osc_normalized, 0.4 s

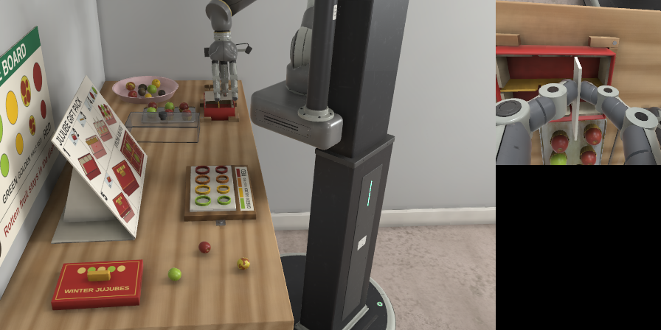R 493 -100 95, -13 7 -99, -71 69 14, 0, tips 0 -11 175, 30 95 176, 0 8 177, -30 95 176. Base. Camera -710 1179 738, 57 -67 -47, -75 -66 2

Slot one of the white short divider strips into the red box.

[0.011, 0.007, -0.047, -0.011, 0.009, 0.000, 1.00, 0.000, 0.000, 0.000, 0.000, 0.000, 0.000, 0.000, 0.000, 0.000, 0.000, 0.000, 0.000, 0.000, 0.000, 0.000]
